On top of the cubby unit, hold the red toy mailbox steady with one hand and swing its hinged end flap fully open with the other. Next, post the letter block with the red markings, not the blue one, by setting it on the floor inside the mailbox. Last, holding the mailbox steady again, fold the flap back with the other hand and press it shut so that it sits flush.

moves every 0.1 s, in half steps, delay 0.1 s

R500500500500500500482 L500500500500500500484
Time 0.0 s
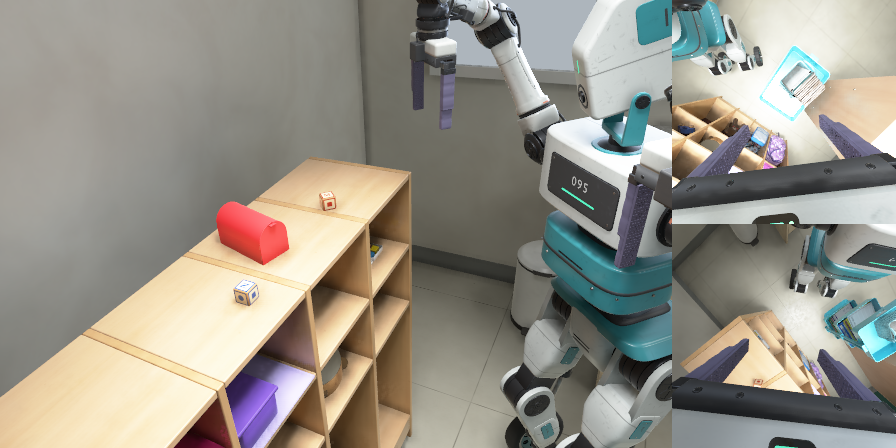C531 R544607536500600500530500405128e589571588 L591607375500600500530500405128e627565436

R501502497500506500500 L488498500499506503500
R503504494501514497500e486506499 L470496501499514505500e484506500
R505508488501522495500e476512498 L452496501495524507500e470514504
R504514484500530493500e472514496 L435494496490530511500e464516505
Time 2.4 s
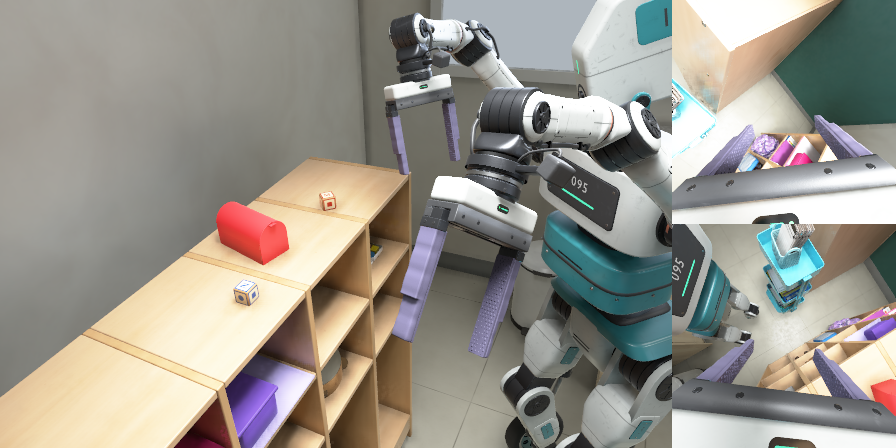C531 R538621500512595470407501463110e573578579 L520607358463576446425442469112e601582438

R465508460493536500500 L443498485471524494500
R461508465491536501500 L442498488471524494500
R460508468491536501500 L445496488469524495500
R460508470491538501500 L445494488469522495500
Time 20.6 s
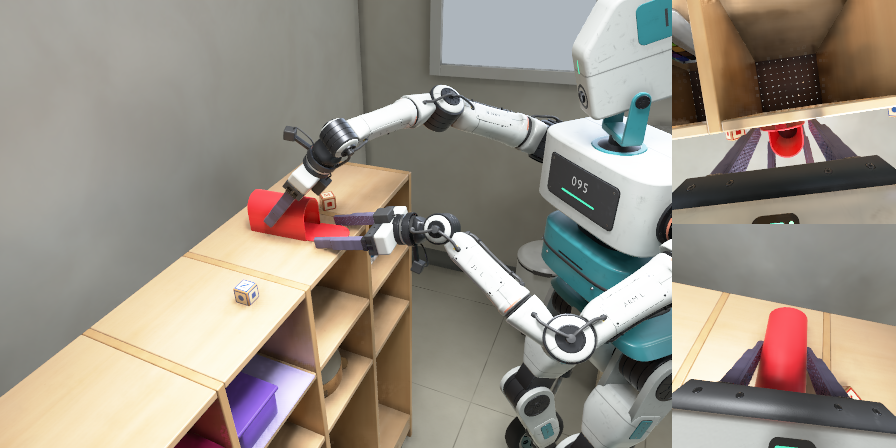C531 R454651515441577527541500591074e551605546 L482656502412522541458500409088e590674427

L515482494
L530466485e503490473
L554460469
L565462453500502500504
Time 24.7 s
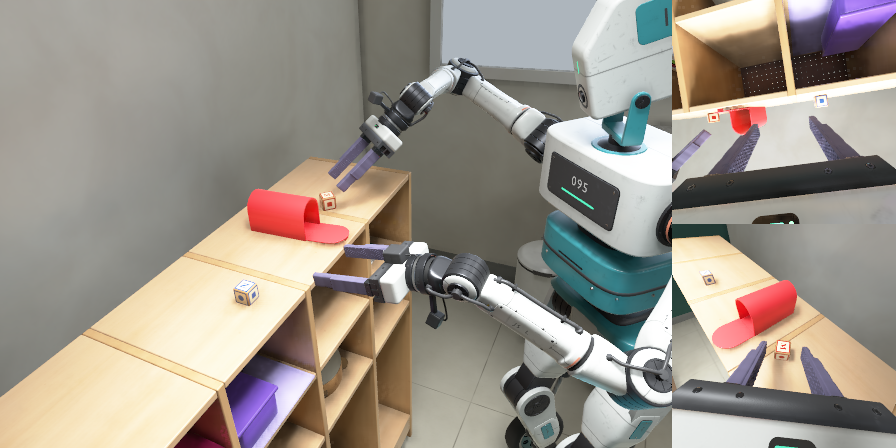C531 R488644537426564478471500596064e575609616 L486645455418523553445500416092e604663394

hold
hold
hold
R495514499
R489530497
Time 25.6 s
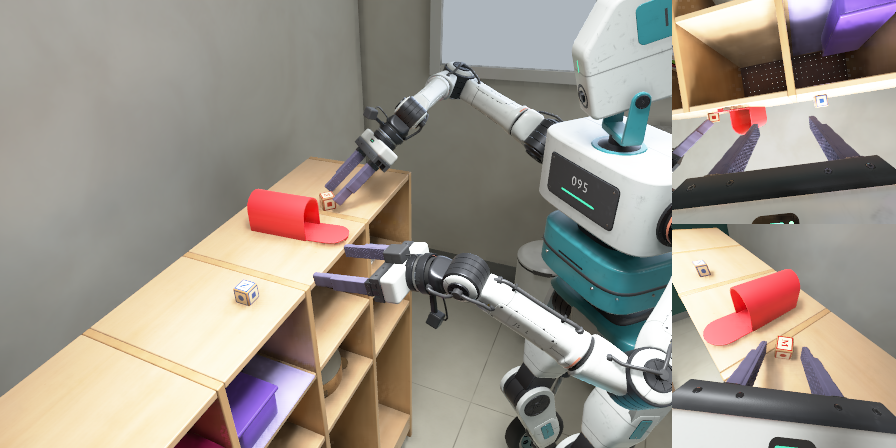C531 R484653536427564478471500596064e572611616 L486645455418523553446500416092e604663393

R493514500
hold
hold
R500500500500498500460
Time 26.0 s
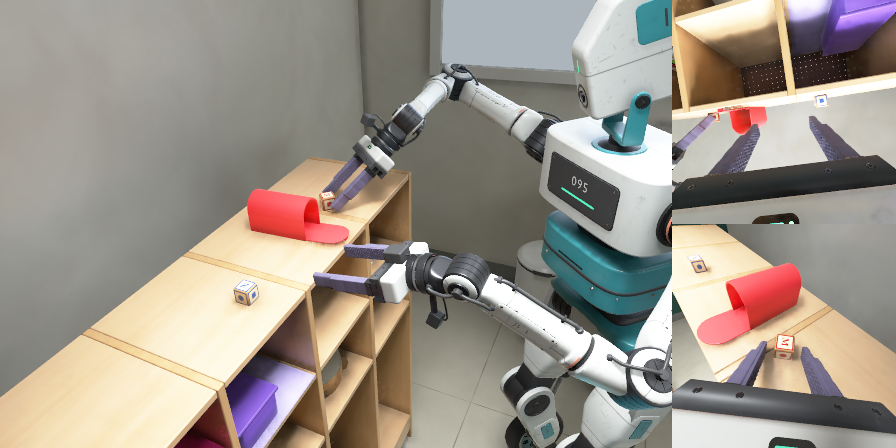C531 R483656536427564478471500596064e571612615 L486645455418523553446500416092e604663393

R499500498500498500460
R500500500500500500460
hold
R500500500500500500460
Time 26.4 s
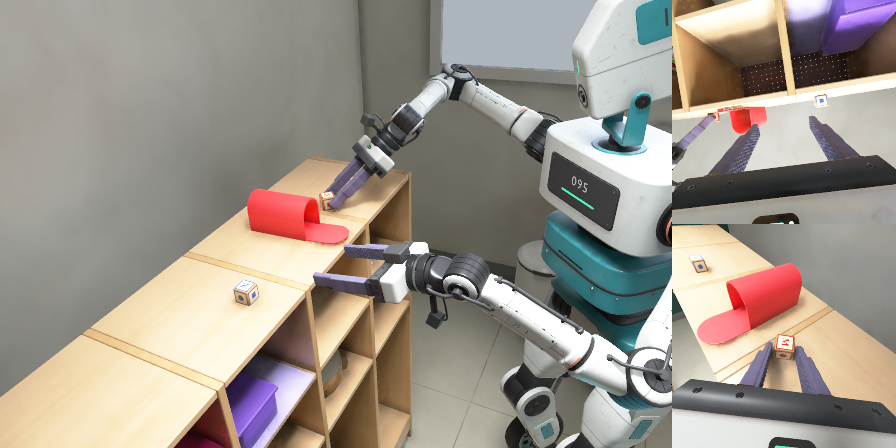C531 R483656536427564477470500595033e571612615 L486645455418523553446500416092e604663393

R500500500500500500490
R500496500500500500490
R502476499500500500490
R503456494500504500500e503472489
R514454469500516500500
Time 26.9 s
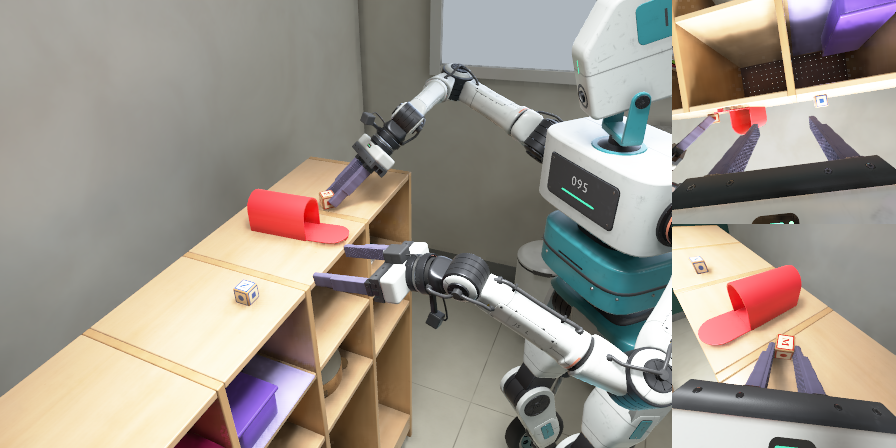C531 R483654535427564477470500595033e571612615 L486645455418523553446500416092e604663393

R525464444500528500500
R531480431500534500500
R529494427500536500500
R516500433500536500500e466446379
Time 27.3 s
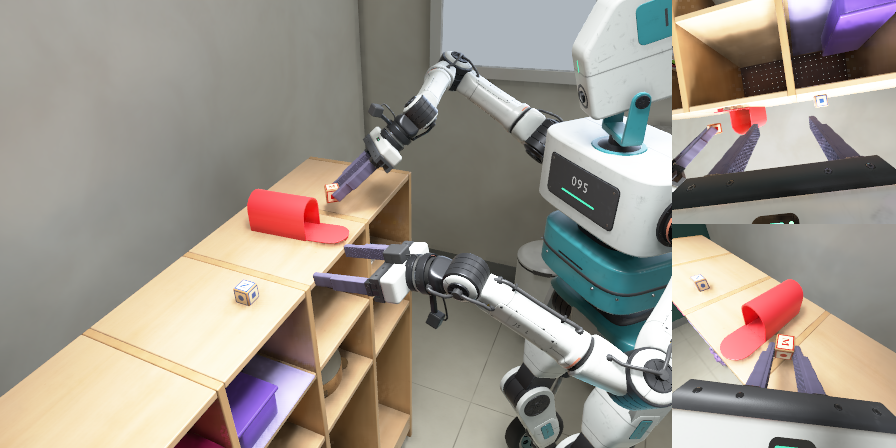C531 R488646525424564491488500599033e566599601 L486645455418523553446500416092e604663393

R503502438500536500500
R494502443500536500500
R489502446500536500500
R484502449500536500500
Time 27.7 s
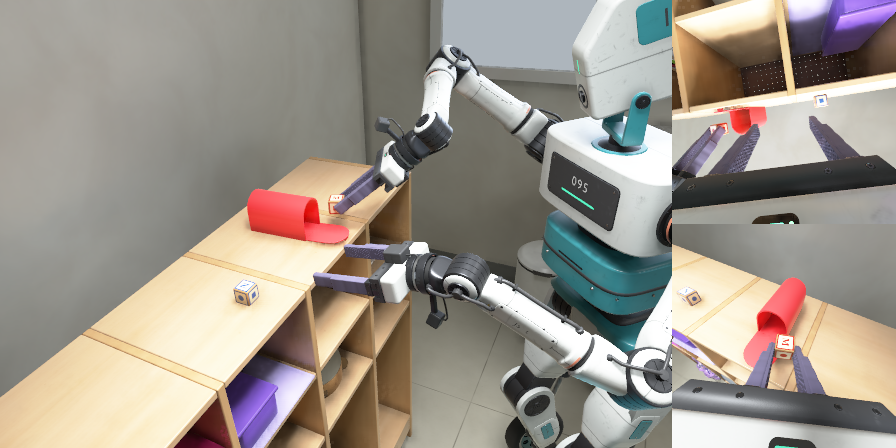C531 R489646511425565513516500599033e559591574 L486645455418523553446500416092e604663393

R483508455499534503500
R478524474499522503500
R474534495501510502500
R481524504
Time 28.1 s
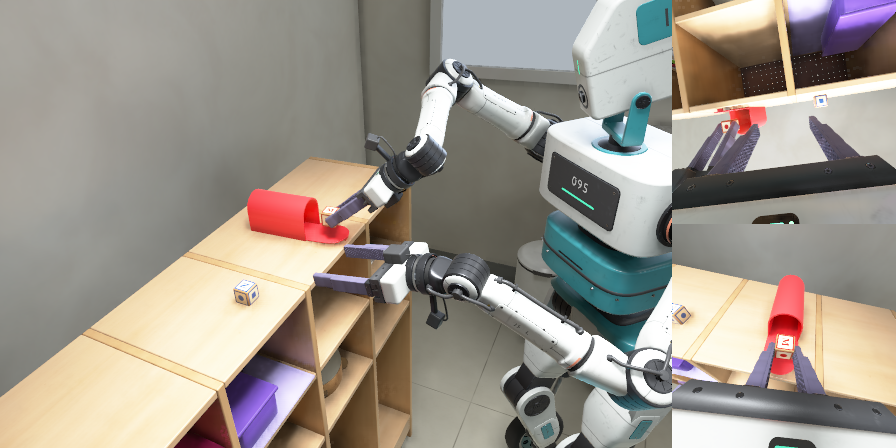C531 R485649502430564531540500592033e556594552 L486645455418523553446500416092e604663393

hold
L502500499501500502500
hold
R500500500
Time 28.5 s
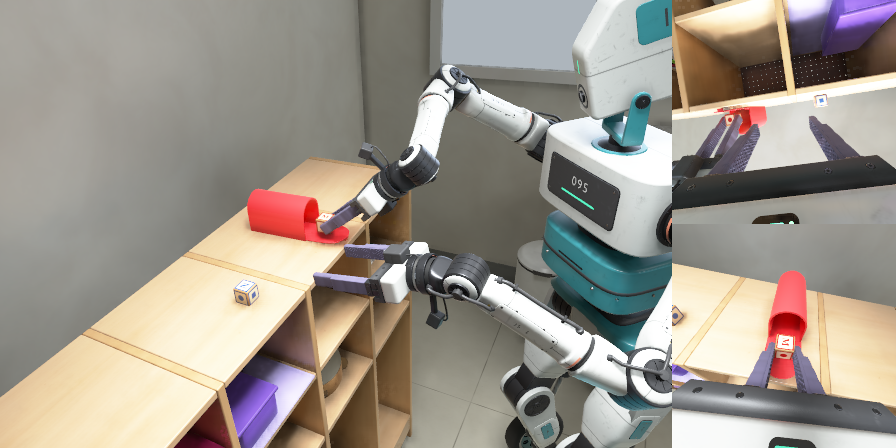C531 R483652502430564532541500591033e555595551 L487646455418522553446500416092e604663393

R498500501
R485504506
R469508514
R460508519
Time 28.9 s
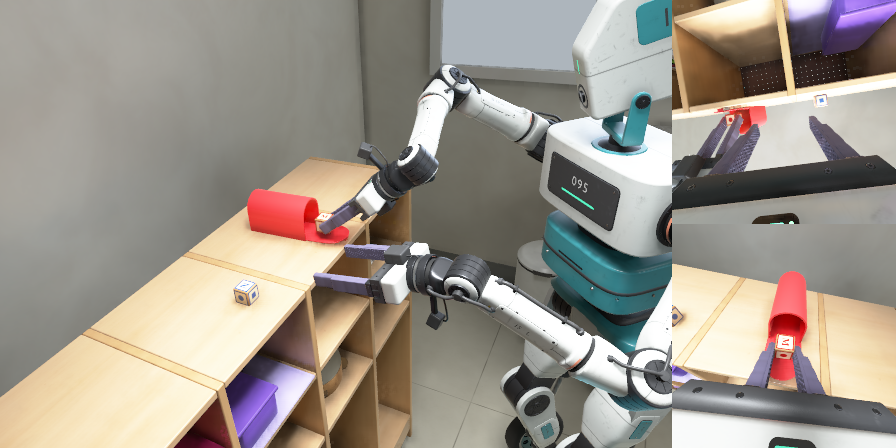C531 R482652503430564532541500591033e555596551 L487645455418522553446500416092e604663393

R460506519
R460504519
R461504516498500501500
R470508513
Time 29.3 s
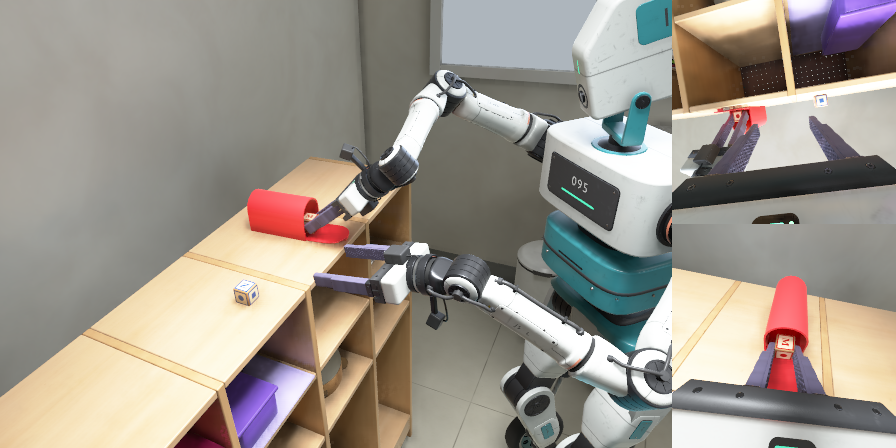C531 R472654507430564532541500591033e552600552 L487645455418522553446500416092e604663393

R480510509500500500510
R491504505500500500506
R498502501
hold
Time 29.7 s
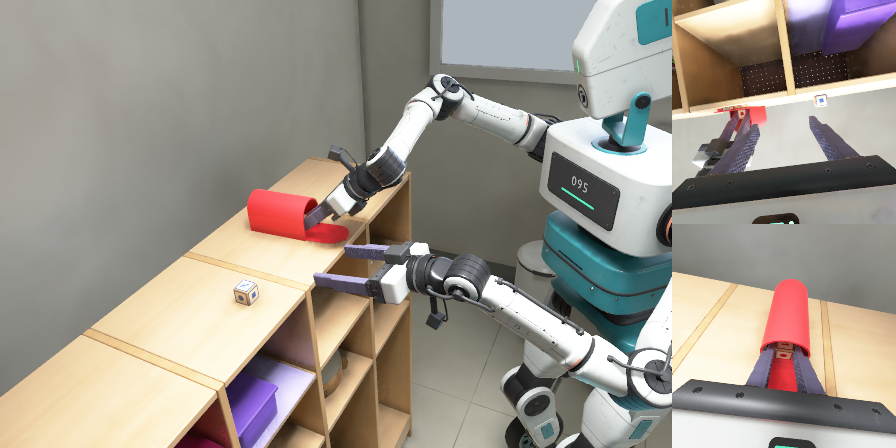C531 R468655509430564531541500591033e551601553 L487645455418522553446500416092e604663393

hold
hold
R502498499
R517492493
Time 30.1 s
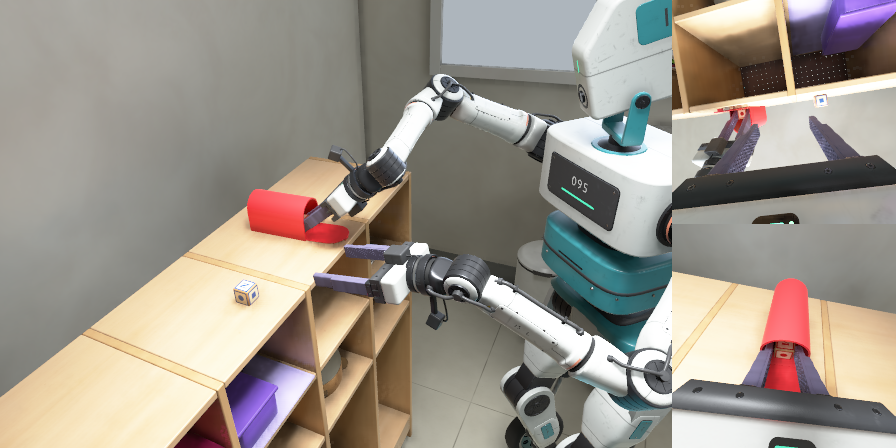C531 R468655509430564531541500591039e551601553 L486646455418522553446500416092e604663393

R535488484
R545484478
R547480477e516476488
R538462482
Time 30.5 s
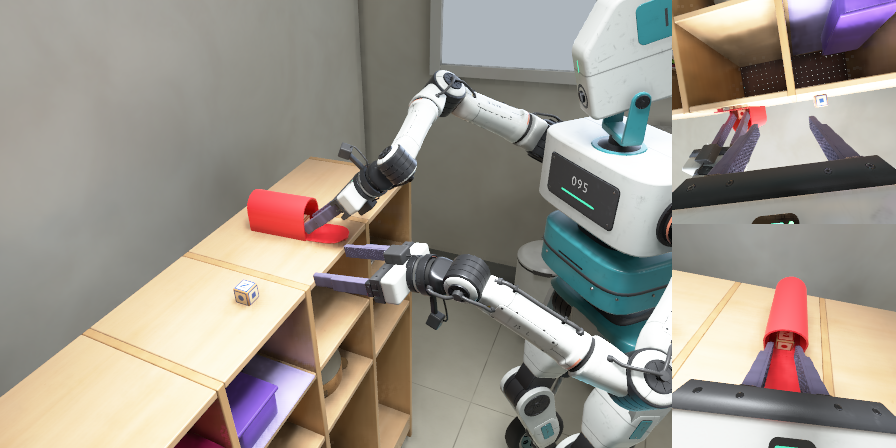C531 R475653506430564531541500591039e553598552 L487645455418522553446500416092e604663393

R526440489502500499540
R506420499501500497540
R483414507499502498540
R452440521499500498540
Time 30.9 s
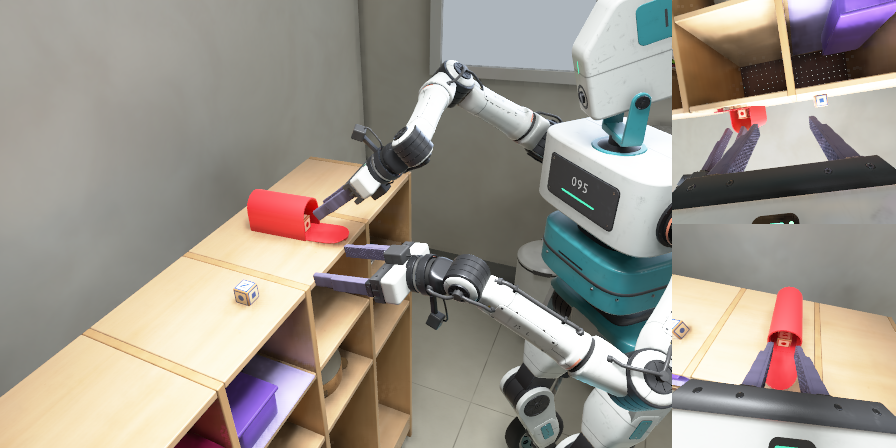C531 R480638504431565531541500591044e558591551 L487645455418522553446500416092e604663393

R429474533499500498540
R429496533500500500527
R447502524
R472500512
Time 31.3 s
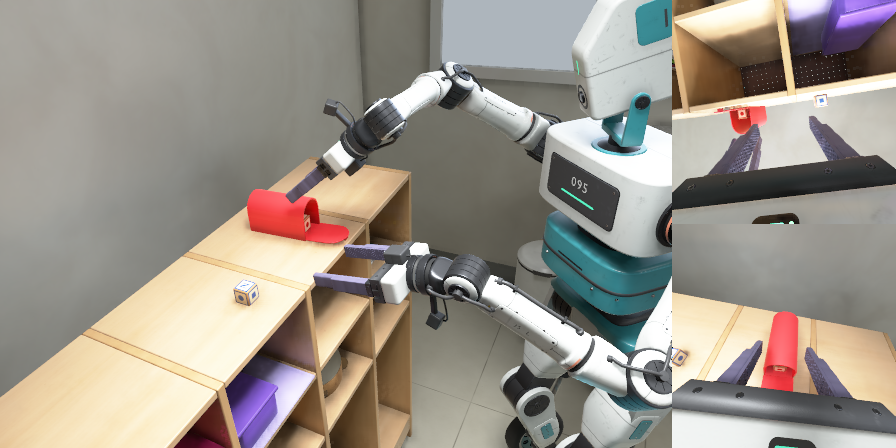C531 R467632509432566531541500591087e556594550 L486646455418522553446500416092e604663393

hold
hold
hold
hold
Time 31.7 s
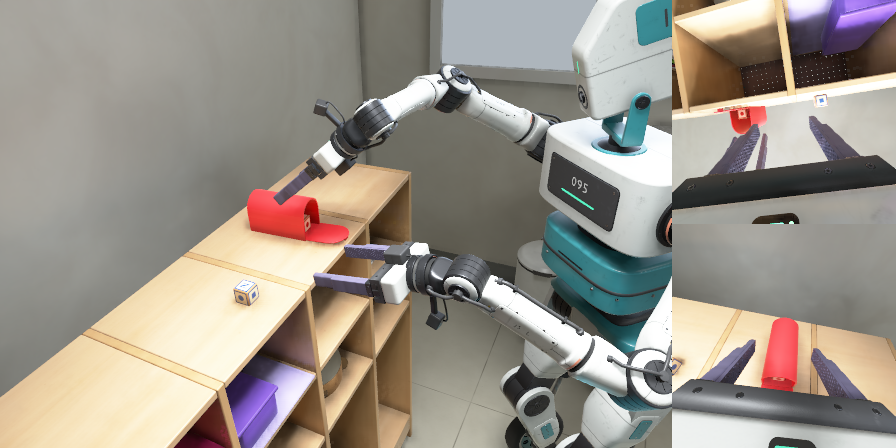C531 R464632511431565531541500591104e555596550 L487646455418522553446500416092e604663393

hold
L504502523500498500500
L509502548500496500500
L516504572499492498500
L519506588499490498500
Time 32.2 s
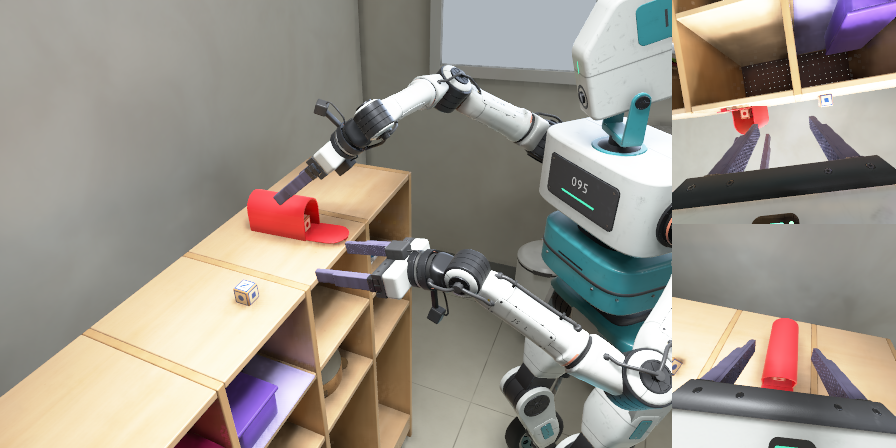C531 R464632511431565531541500591104e555595550 L488646460417522552447500415092e603664395

L521504599500490500500
R498504501499500498500 L521506599501490502500
R490522506497500495500 L514506596501490502500
R478542510496500489500 L502508594500490500500
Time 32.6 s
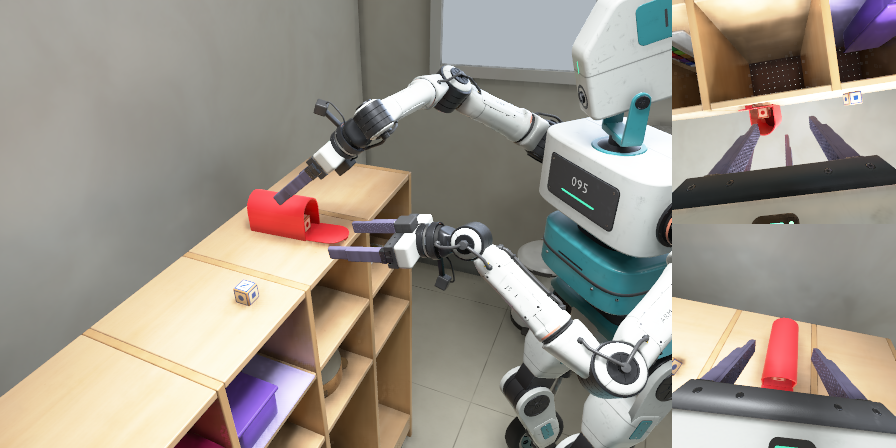C531 R464633511431566531541500591104e555596550 L492647481414522545454500411092e597670406

R467560515493500483500 L477514583
R462570515493500483500 L455518566500496500500
R464562514493500488500 L449518544
R470546513496498493500 L455514526
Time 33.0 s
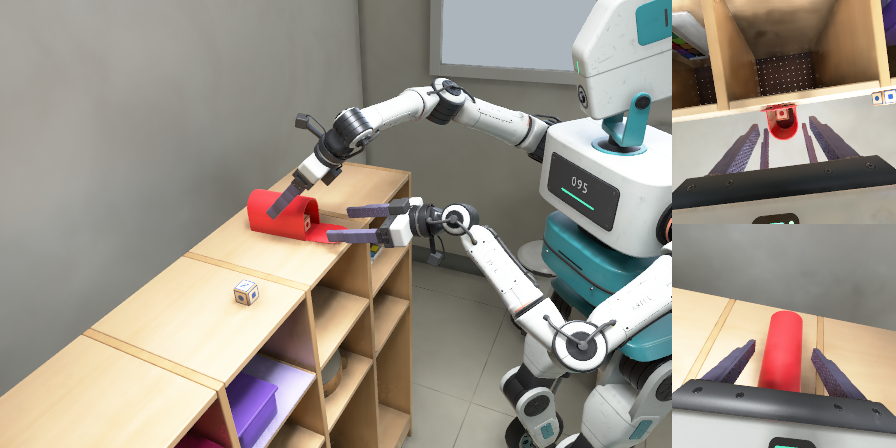C531 R456647514440575528541500591104e550606547 L486650501411523540459500409092e589671425

R483522507 L474506511
hold
hold
R500498500500500500460
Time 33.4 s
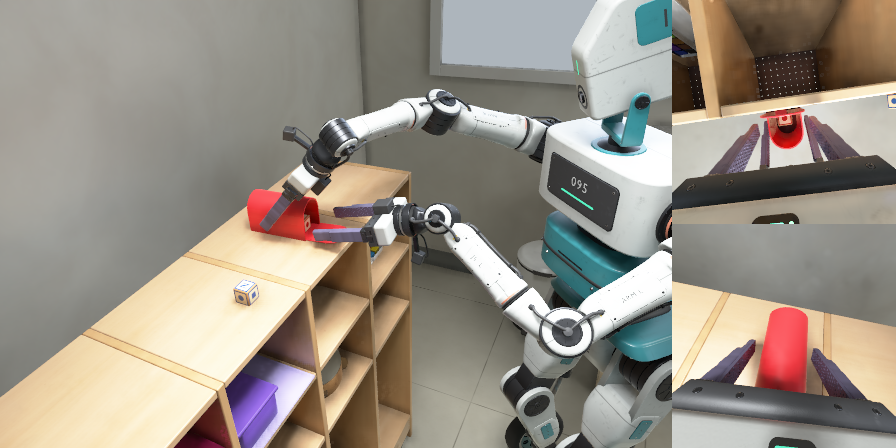C531 R453651515441577526541500591104e549608547 L482652503411522540459500409092e588670428

R498500501500500500460
R500500500500500500460
hold
R501500502500500500460
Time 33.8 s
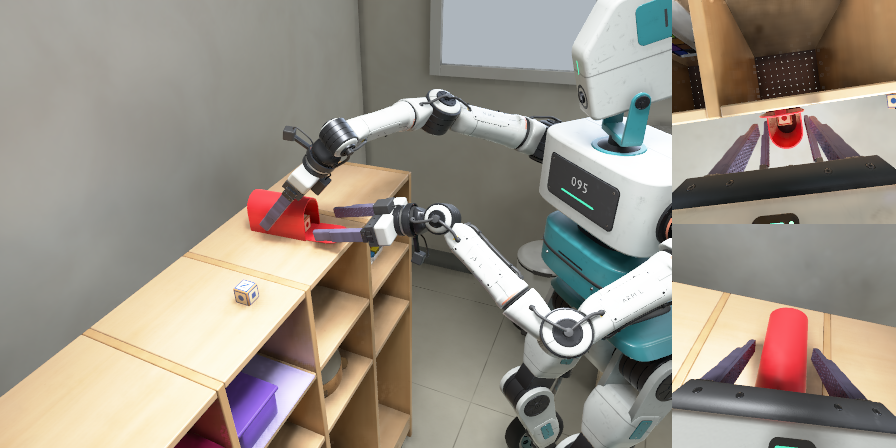C531 R453651515441577526541500591087e549608547 L482652503411522540459500409092e588670427

R500500500500500500460
R500500500500500500490
R500500500500500500490
R500500500500500500490
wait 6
L500510500
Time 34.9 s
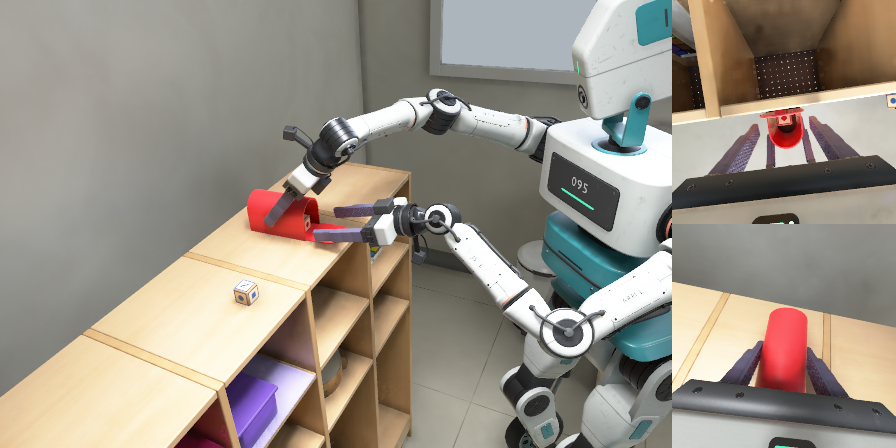C531 R453651516441577526541500591074e549608547 L482652503411522540459500409092e588670427

L500518500
L500522500
L500520500
L500512500
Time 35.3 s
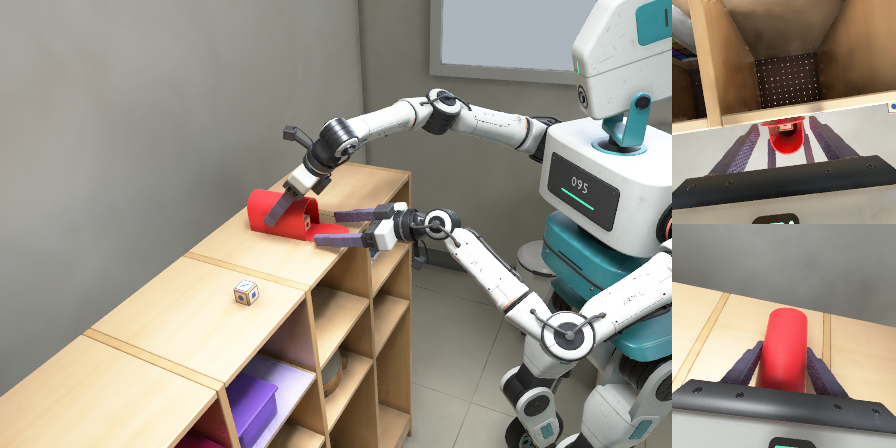C531 R453651516441577526541500591074e549608547 L482655503411522540459500409092e589672427

hold
hold
L500500500500500500480
hold
hold
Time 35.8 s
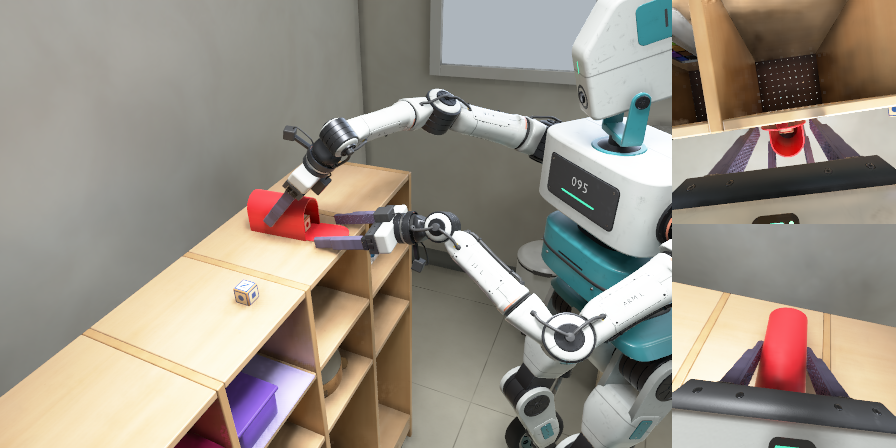C531 R453651516441577526541500591074e549608547 L482656503411522540459500409092e590673427

hold
L500500500
hold
L500498500500500500496
L498488501
L494476501e488478500
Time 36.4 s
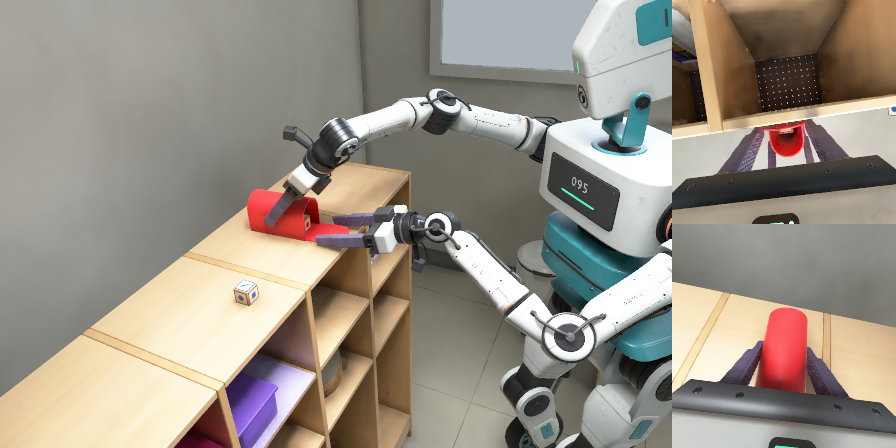C531 R453651516441577526541500591074e549608547 L482656503411523540459500409075e589672427

L487466505
L482466508
L478472510
L480480509501498502510
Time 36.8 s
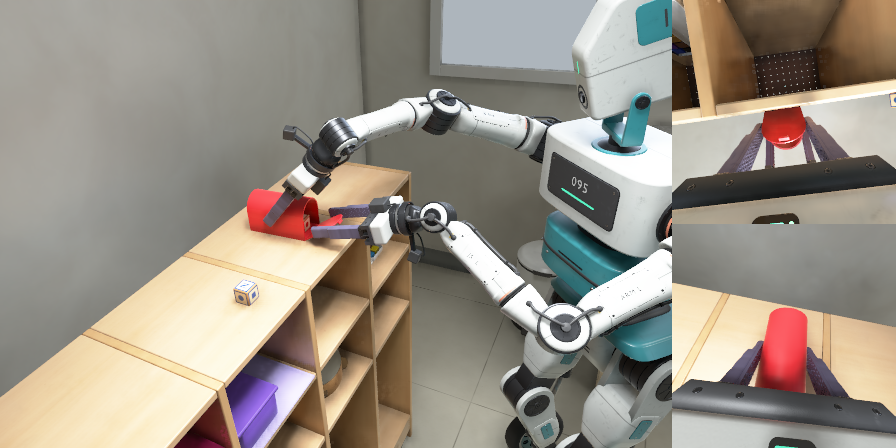C531 R453651516441577526541500591074e549608547 L479650504411523541458500409076e587668428

L487490505501500502507
hold
hold
L503502498
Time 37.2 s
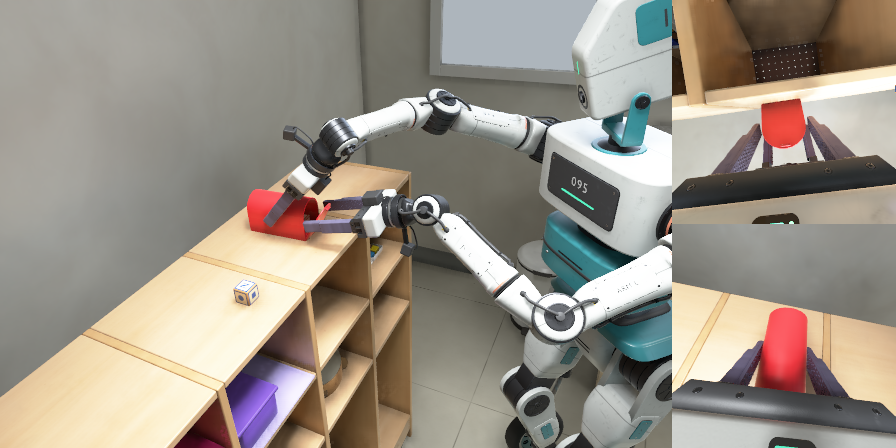C531 R453651516441577526541500591074e549608547 L476648505411522540459500409083e585665431

L517502493
L531500486
L537500483
L533502485
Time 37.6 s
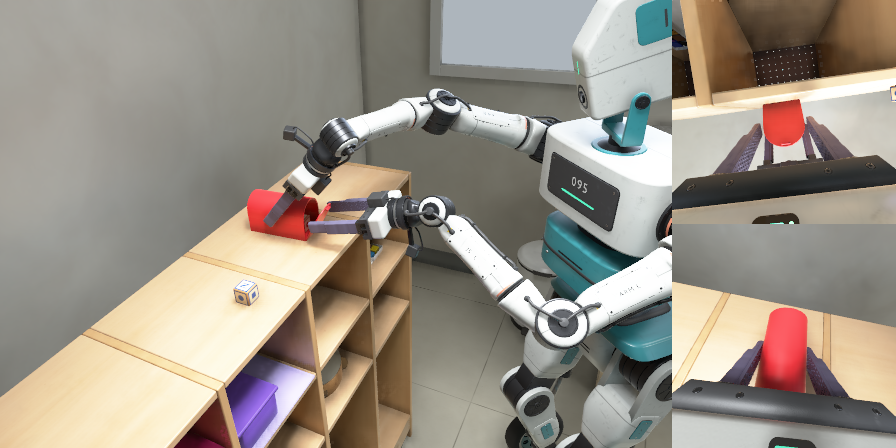C531 R453651516441577526541500591074e549608547 L480648504411522540459500409083e586667428

L520500491
hold
hold
L498500501500500500471
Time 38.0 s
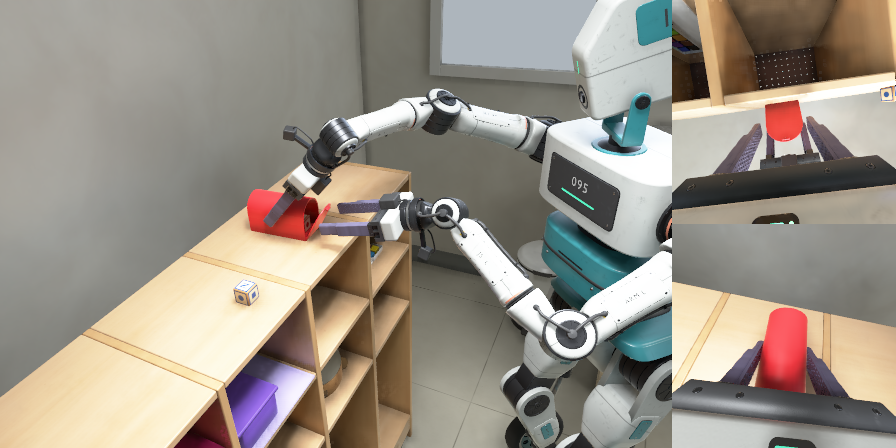C531 R453651516441577526541500591074e549608547 L485648501411522540459500409083e588669425

hold
hold
hold
hold
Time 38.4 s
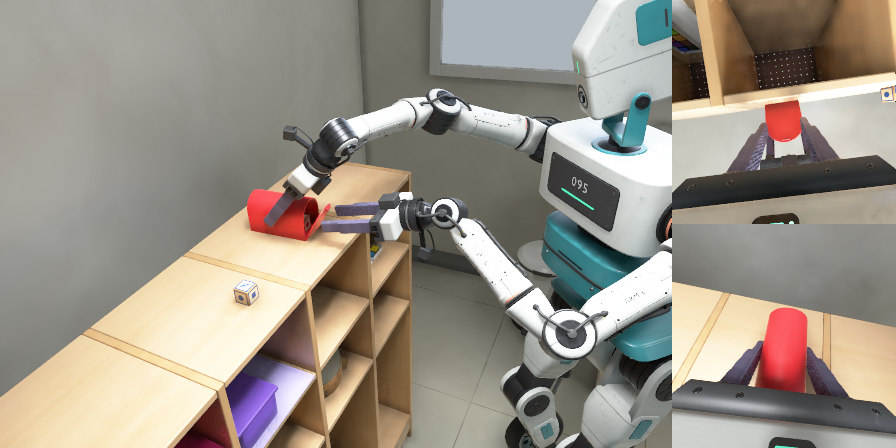C531 R453651516441577526541500591074e549608547 L485648501411522540459500409054e588669425

hold
L498500501
L490504506
L478508510
L473508513
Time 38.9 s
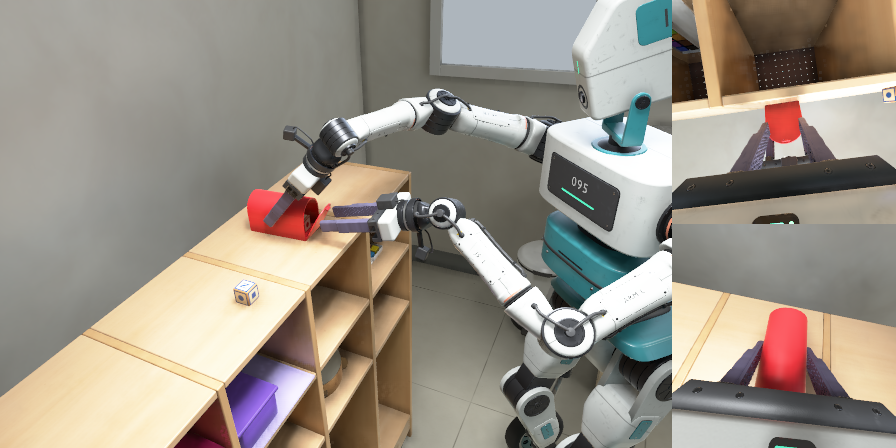C531 R453651516441576526541500591074e549608547 L482649503411522540459500409054e587669427

L472506512
L477500511
L480498509
L485498506
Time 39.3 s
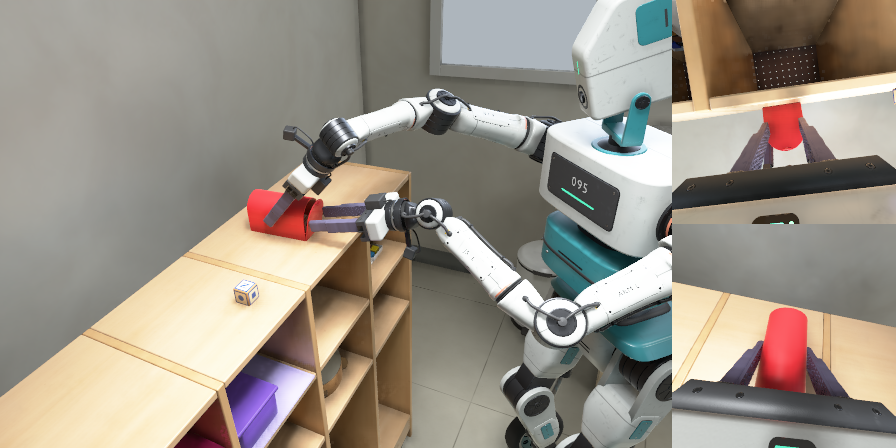C531 R453651516441577526541500591074e549608547 L477649505411522540459500409054e586667430

L490500503
L490498503
L491498505
hold
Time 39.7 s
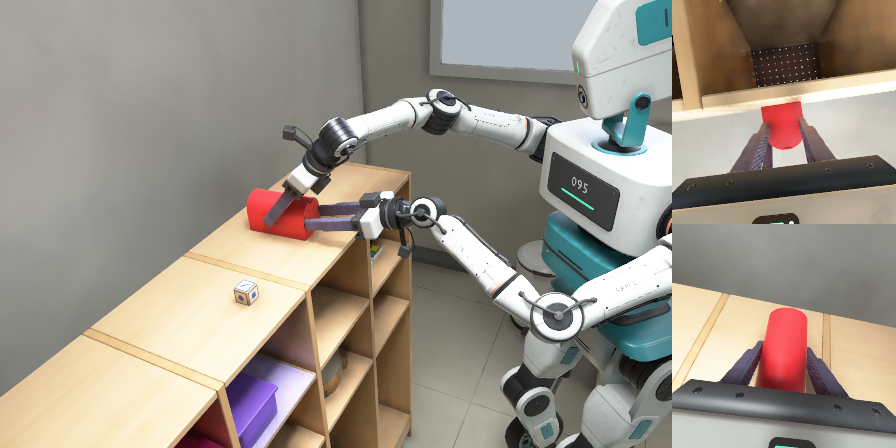C531 R453651516441576526541500591074e549608547 L475649506411522540459500409054e585665432

L499498498
L512498493
L525498488500500500540
L533498485500500500540
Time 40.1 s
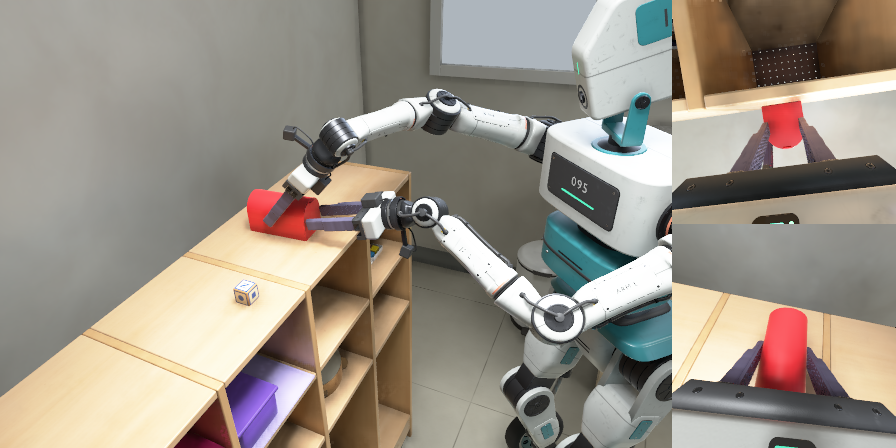C531 R453651516441576526541500591074e549608547 L477649505411522540459500409054e585666432

L532498484500500500540
L520498491500500500539
hold
hold
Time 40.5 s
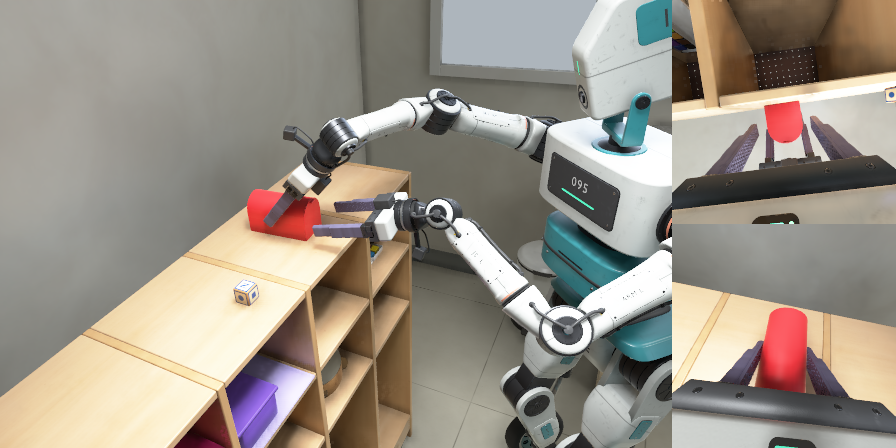C531 R453651516441576526541500591074e549608547 L482648503411522540459500409096e587669427

hold
hold
R500500500500500500530
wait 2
R502496499
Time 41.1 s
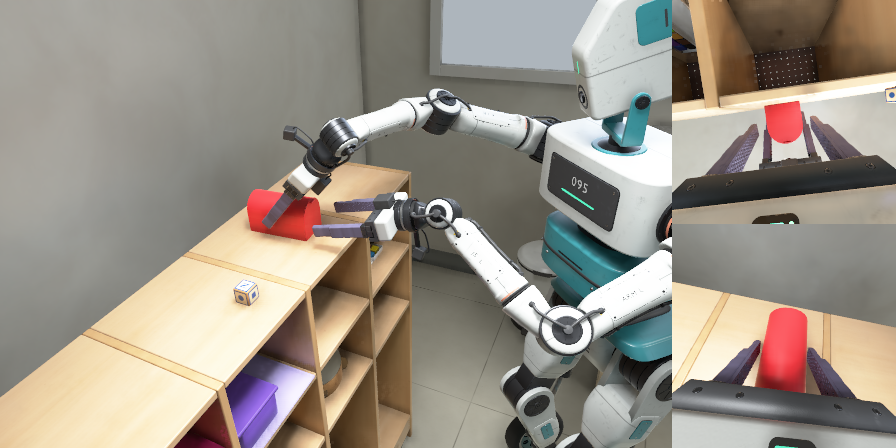C531 R453651516441576526541500591097e549608547 L482648503411522540459500409096e587669427

R510482497502500503500
R520464491503500510500 L498500501
R533440485505500513500 L487504505
R545426485506500515500 L475508512
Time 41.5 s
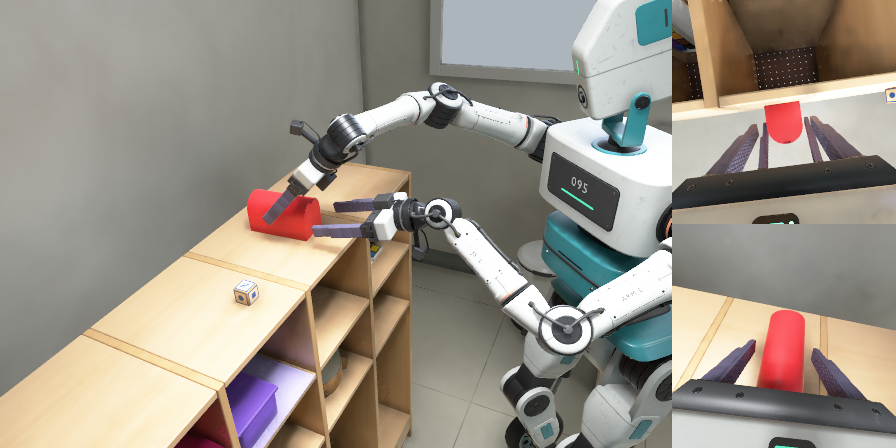C531 R458643514436572528541500591104e551602550 L481649503411522540459500409096e587668428

R551426507506500515500 L465510516
R552434537506500510500e529444557 L459510517
R547448561 L460508519
R541464571 L464506518
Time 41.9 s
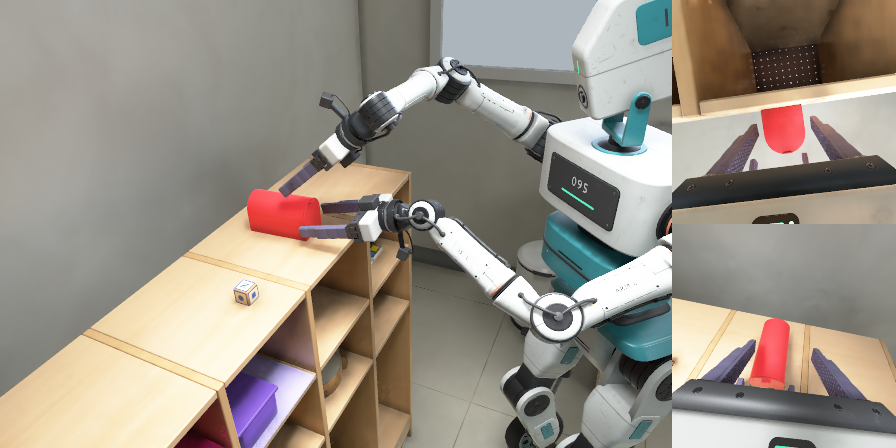C531 R468629518430565530540500592104e556593557 L473651506411522540459500409096e585666433

R533476564 L467504515
R523484547 L472502512
R511492523 L485500506
hold
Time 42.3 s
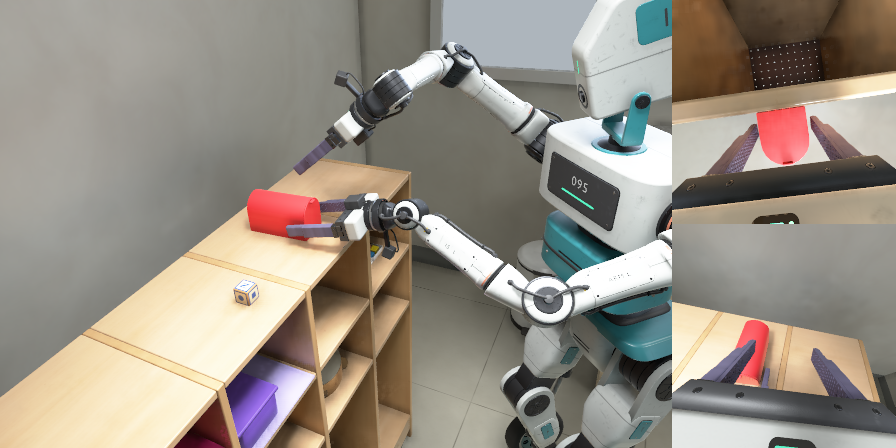C531 R474624530430565530540500592104e561588572 L466651509411522540459500409096e583662439

R500500500 L500500500
L500502500500500500460
L500502500500500500460
R500500500 L500500500500500500460
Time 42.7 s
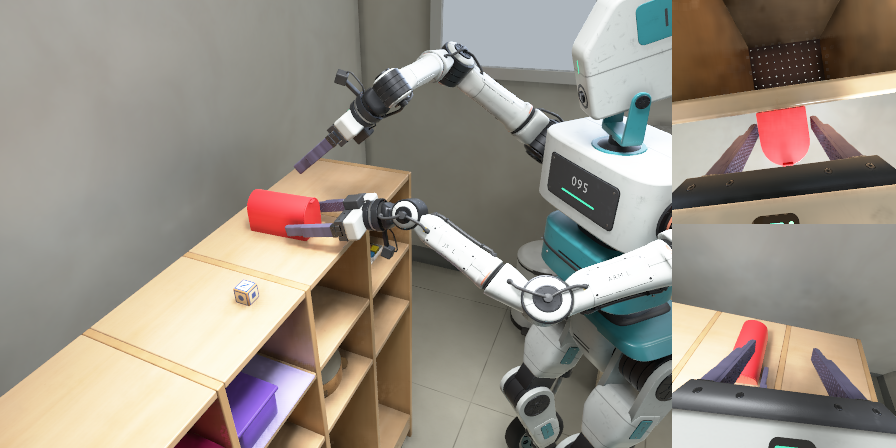C531 R474624530431565531540500591104e561588573 L466652510411522540459500409096e583661439

hold
hold
L500500500500500500460
L500500500500500500490
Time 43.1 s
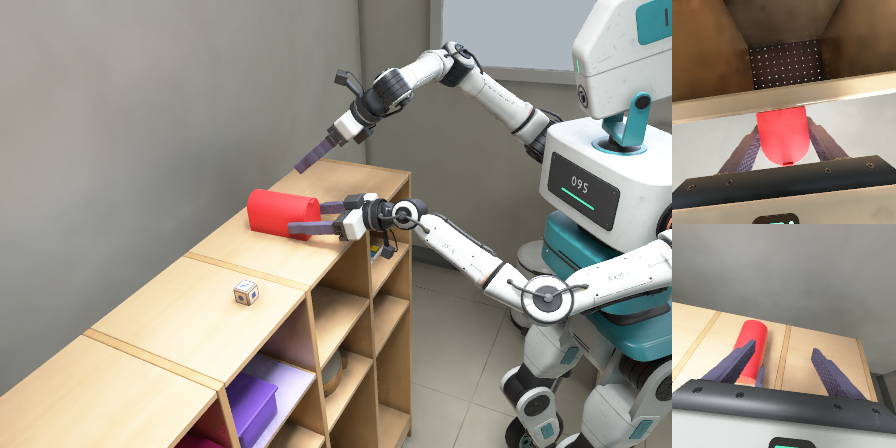C531 R474624530431566531540500591104e561588573 L466651510411522540459500409075e583661439

L500500500500500500490
L500500500500500500490
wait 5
L494500482500504500500
L488500463500508500500
L483500452500510500500
L481502448499510498500
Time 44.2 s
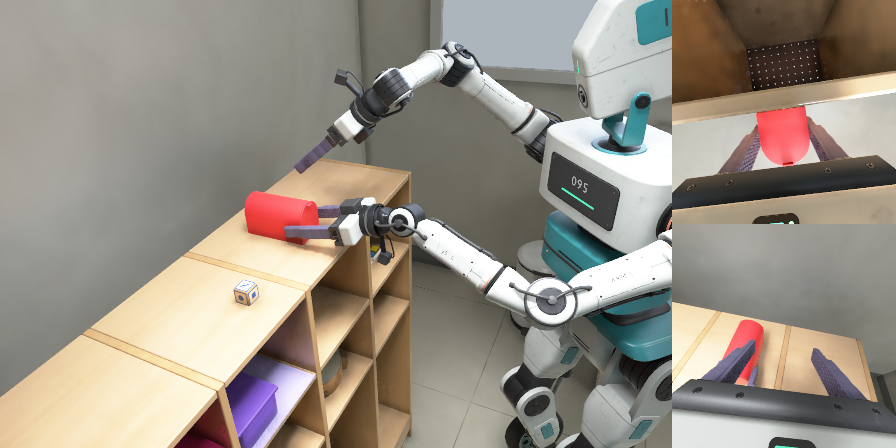C531 R474624530431566531540500591104e561588573 L465651505413522544455500411075e583660436

L481502448499512498500
L482502446500510500500
L482502446499510498500
L481502448499510498500
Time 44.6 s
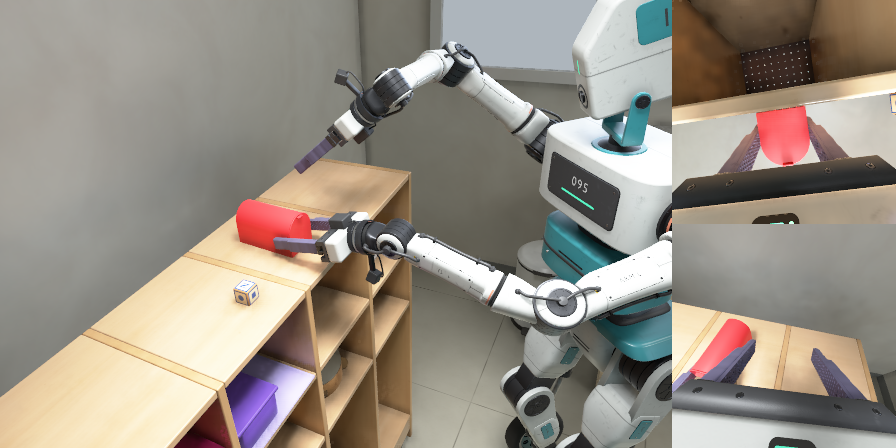C531 R474624530431565531540500591104e561588573 L460651492418522553446500416075e582654427

L482502453500510500500
L486502460499508498525
L491502477499504498500
L496502493
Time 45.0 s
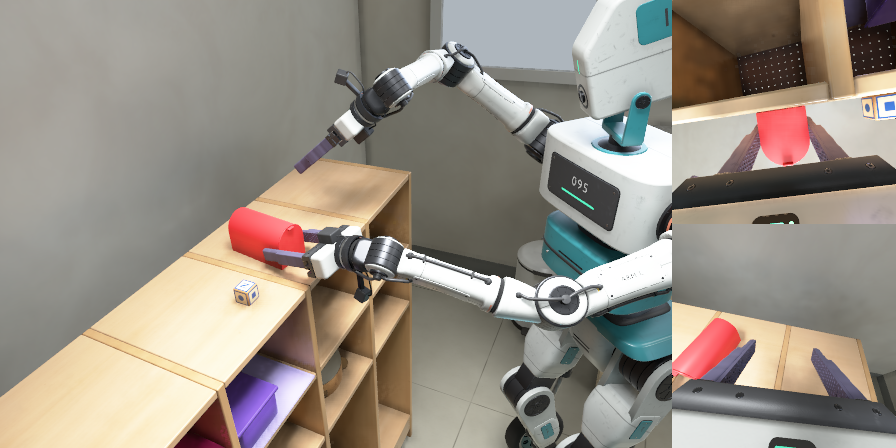C531 R474624530431566531540500591104e561588573 L458651484422522558441500420075e582653427

hold
hold
hold
L502498499
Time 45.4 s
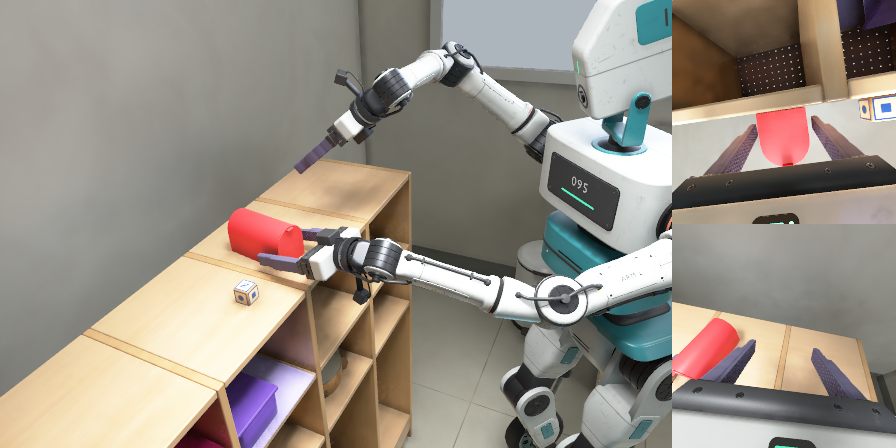C531 R474624530431566531540500591104e561588573 L457652483422523558441500419100e582652428

L513496490
L527496479
L544492468e528518433
L556486460e535514421
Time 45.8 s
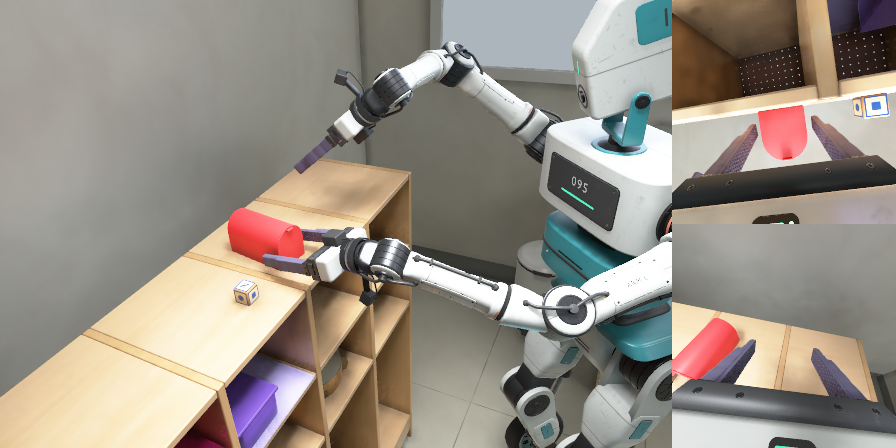C531 R474624530431566531540500591104e561588573 L462651480421523557441500419100e584654423

L561476457e539510424
L561464457e538504431
L559458458500502500500e536498439
L556458460e534494448
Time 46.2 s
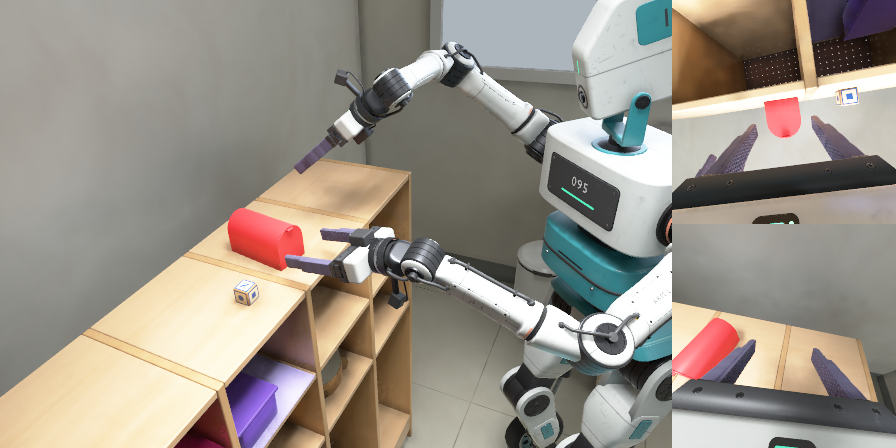C531 R474624530431566531540500591104e561588573 L476643469421523557441500419100e594656403

L545464469e526492462
L532474479e519492473
L516486488
hold
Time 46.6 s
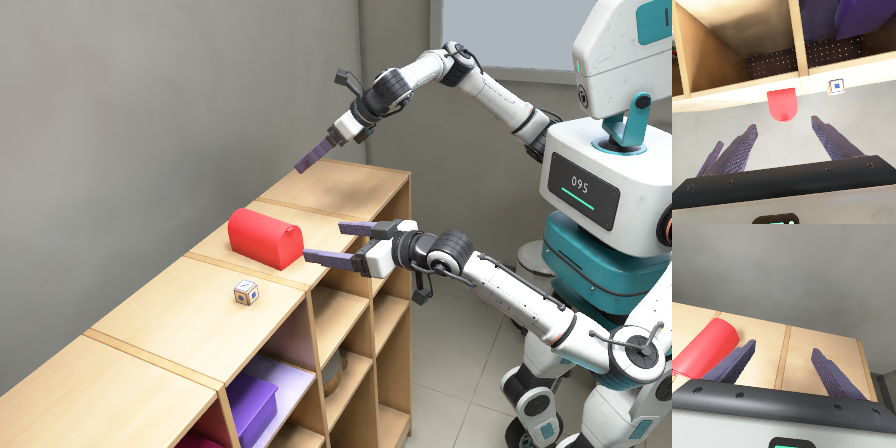C531 R474624530431566531540500591104e561588573 L484638464421523557441500419100e598655397

hold
hold
hold
hold
